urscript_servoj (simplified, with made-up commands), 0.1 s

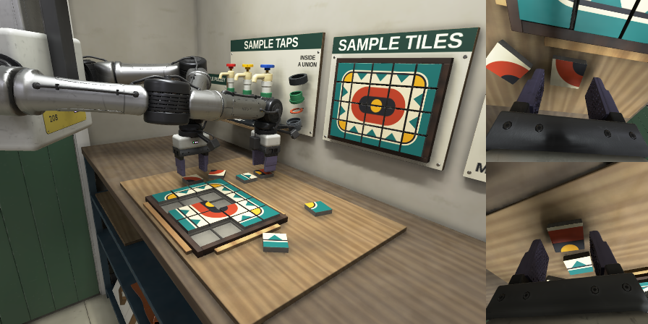R joints 86 -5 -98 40 93 -82 19, 657 40 50, 0 0 -100, 44 -90 0, 60. L joints 95 14 -107 105 90 -74 34, 437 -17 55, 0 0 -100, -83 -55 0, 60. Torso joints 240. Base. Camera 556 -833 352, 4 95 -32, 100 -3 2
right: servoj([1.4971, -0.0953, -1.7054, 0.6947, 1.6252, -1.4336, 0.3351])
right: rq_move(92)
left: servoj([1.6502, 0.2423, -1.8623, 1.8391, 1.5732, -1.2902, 0.5993])
left: rq_move(92)
set_torso([0.240])
set_base([0.000, 0.000, 0.0000])

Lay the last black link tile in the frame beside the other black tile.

right: servoj([1.4821, -0.1015, -1.7070, 0.6808, 1.6172, -1.4232, 0.3288])
set_base([0.000, 0.000, 0.0001])
